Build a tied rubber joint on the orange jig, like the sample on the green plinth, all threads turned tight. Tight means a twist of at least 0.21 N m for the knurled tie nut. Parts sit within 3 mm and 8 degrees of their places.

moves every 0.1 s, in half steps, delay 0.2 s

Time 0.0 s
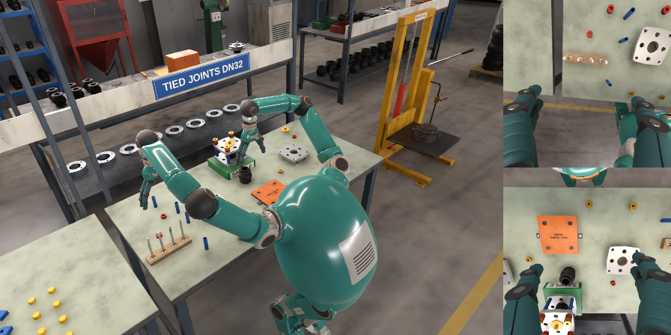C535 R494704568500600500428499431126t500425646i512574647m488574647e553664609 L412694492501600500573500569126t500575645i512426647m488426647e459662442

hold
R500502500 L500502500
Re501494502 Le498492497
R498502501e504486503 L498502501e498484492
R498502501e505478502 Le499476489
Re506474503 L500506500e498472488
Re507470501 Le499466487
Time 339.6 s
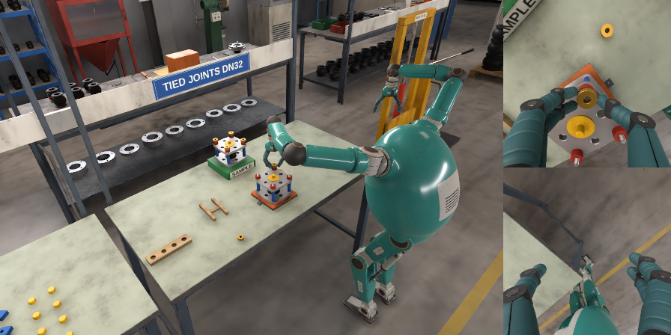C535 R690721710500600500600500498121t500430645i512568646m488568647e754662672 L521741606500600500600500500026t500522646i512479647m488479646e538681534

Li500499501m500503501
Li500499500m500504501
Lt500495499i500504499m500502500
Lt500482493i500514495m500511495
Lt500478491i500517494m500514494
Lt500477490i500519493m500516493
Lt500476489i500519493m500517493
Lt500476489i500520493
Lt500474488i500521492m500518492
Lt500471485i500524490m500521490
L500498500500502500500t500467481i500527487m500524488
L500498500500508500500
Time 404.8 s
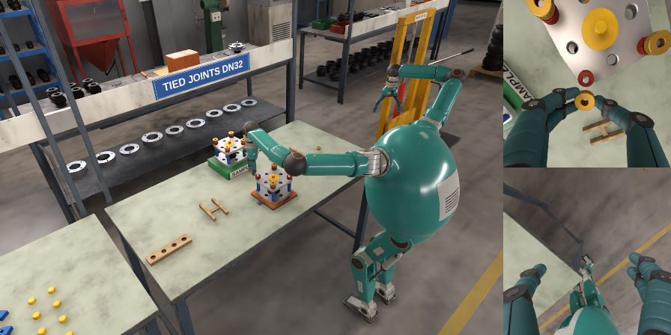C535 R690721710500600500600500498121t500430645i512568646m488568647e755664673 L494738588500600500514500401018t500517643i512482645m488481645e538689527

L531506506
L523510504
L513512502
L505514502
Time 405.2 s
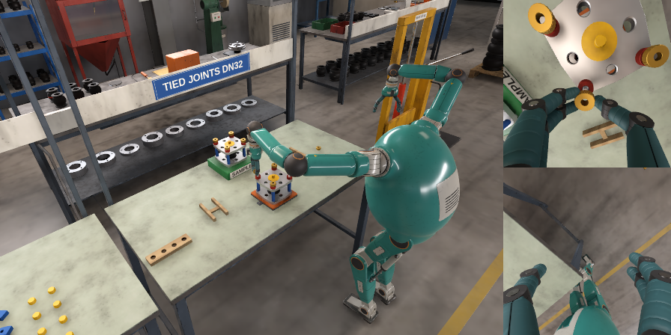C535 R690721710500600500600500498121t500430645i512568646m488568647e755664673 L499738588500600500514500401018t500517643i512482645m488481645e539688525

hold
hold
hold
L500502500499548498500i500522490
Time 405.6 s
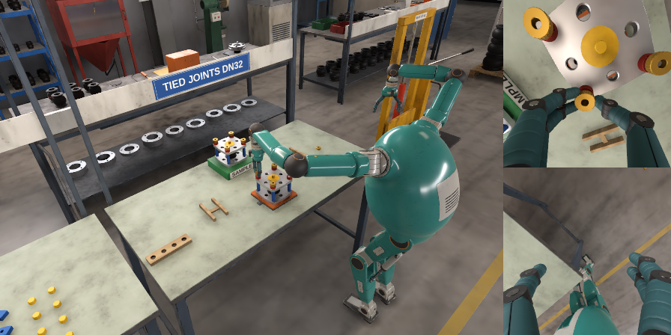C535 R690721710500600500600500498121t500430645i512568646m488568647e754664673 L500741589500600500514501401018t500517643i512482645m488481645e539688524

L499502498498596501500
L499502498498614501500
L499502498498616501500
L499502498498618501500
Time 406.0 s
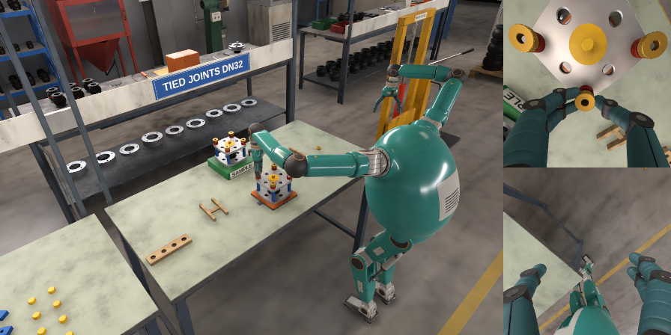C535 R690721710500600500600500498121t500430645i512568646m488568647e755664673 L500741589500600501481500402018t500517643i512482645m488481645e539689524

L499502498498618501500
L499502498498616501500e498496501
L499502498498616501500
L499502498498618501500
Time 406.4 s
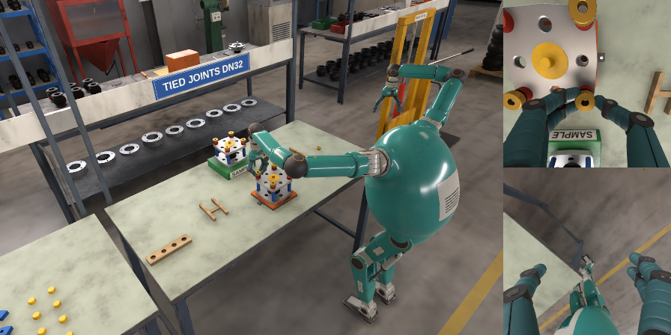C535 R690722710500600500600500498121t500430645i512568646m488568647e755664673 L500741589500600501413500451018t500517643i512483645m488481645e538690525

L499502498498618501500
L499502498498616501500t500473486i500521491
L500502500498616501500
L500502500500618500500
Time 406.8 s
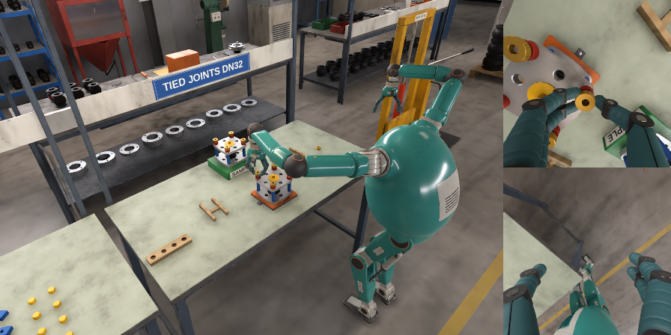C535 R690721710500600500600500498121t500430645i512568646m488568647e755664673 L499741589500600500406500534018t500518644i512483645m488482645e538690525

L500502500501618502500
L500502500501616502500
L500502500499616503500e500496500
L500502500498616501500
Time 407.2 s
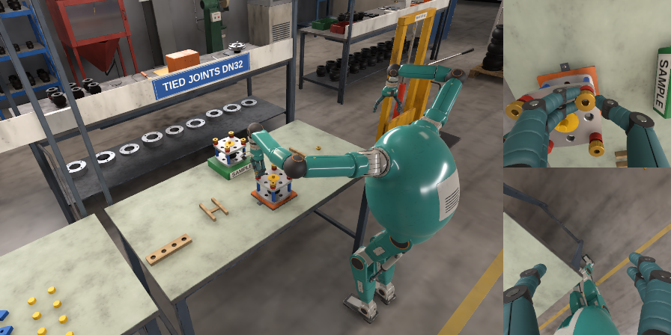C535 R690721710500600500600500498121t500430645i512568646m488568647e755664673 L499741590500600500465500594018t500518644i512483645m488482645e538691526

L502502499500616500500
L502502499500616500500
L502502499501616502500
L502502499501616502500
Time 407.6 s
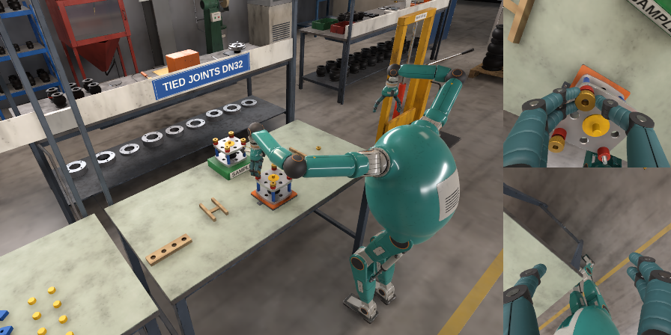C535 R690722710500600500600500498121t500430645i512568646m488568647e755664673 L500741590500600500548500588018t500518644i512483645m488482645e538691526

L502502499500616500500
L502502499500618500500
L502502499500618500500
L501502497500616500500e501494497
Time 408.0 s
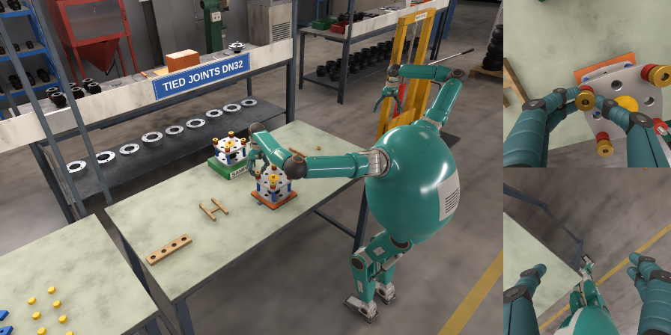C535 R690721710500600500600500498121t500430645i512568646m488568647e755664673 L500741590500600500598500521018t500518644i512483645m488482645e538692525

L501502497500608500500
L500502500500568500500
L500502500500526500500
hold
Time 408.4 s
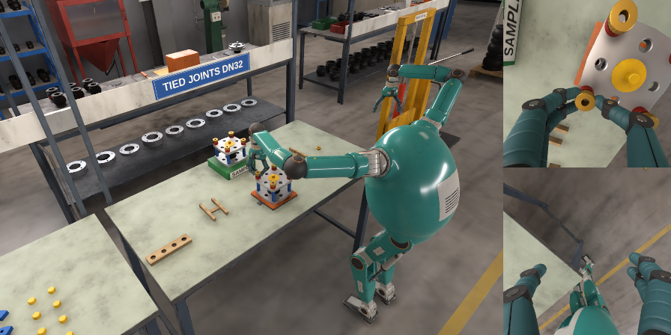C535 R690722710500600500600500498121t500430645i512568646m488568647e755664673 L501741589500600500581500441018t500517644i512483645m488482645e538691525

hold
L500502500500500500500t500479491i500516494m500518493
L500502500500494500500t500493497i500506498m500506498
L500500500500454500500t500501500i500499500m500499500
L500500500499410498500t500502500i500498500m500498500
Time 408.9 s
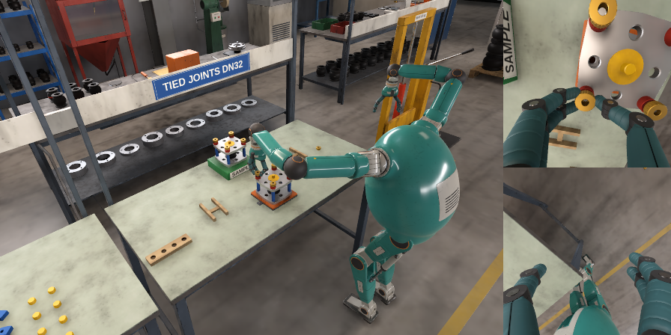C535 R690721710500600500600500498121t500430645i512568646m488568647e755664673 L500741589500600500573500432018t500518644i512483645m488482645e538691525

L500500500501388497500t500502500i500498500m500498500
L497500499502384499500
L497500499500384500500t500501500i500499500
L500498500500386500500
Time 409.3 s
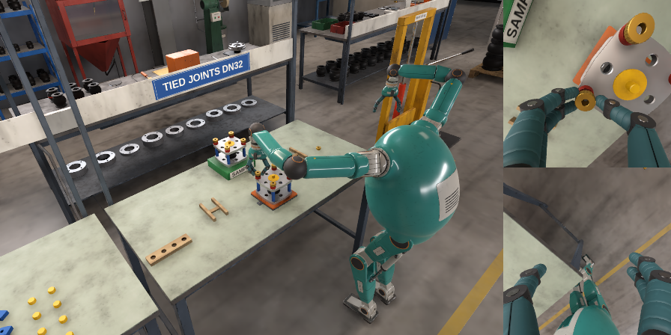C535 R690722710500600500600500498121t500430645i512568646m488568647e755664673 L501741589500600500598500479024t500520644i512480645m488478646e538691525

L499500503500384500500
L499500503500384500500
L498500501502386499500e499492503
L498500501502386499500
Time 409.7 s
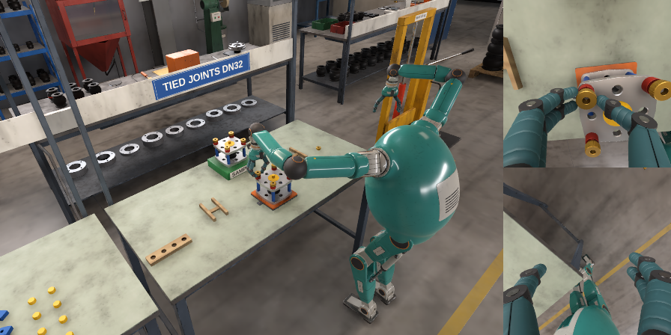C535 R690721710500600500600500498121t500430645i512568646m488568647e755664673 L500741589500600500580500560026t500522644i512479645m488479646e538691525

L498500501500384500500t500499499
L498502501499384498500t500499499
L497500499502384499500
L499500498502384499500
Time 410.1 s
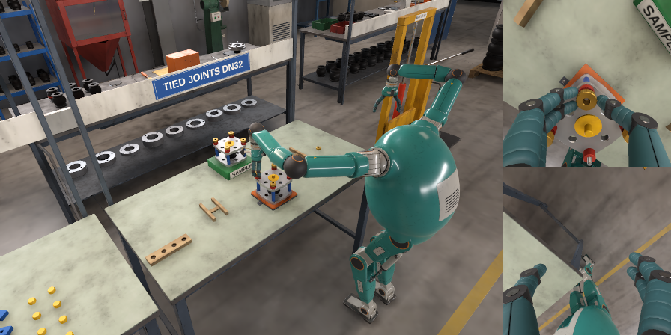C535 R690721710500600500600500498121t500430645i512568646m488568647e755664673 L500741590500600500507500600026t500522644i512479645m488479646e538691526

L499500498500384500500
L499500498499386498500
L499500498499386498500e502492499
L499500498500384500500t500499500
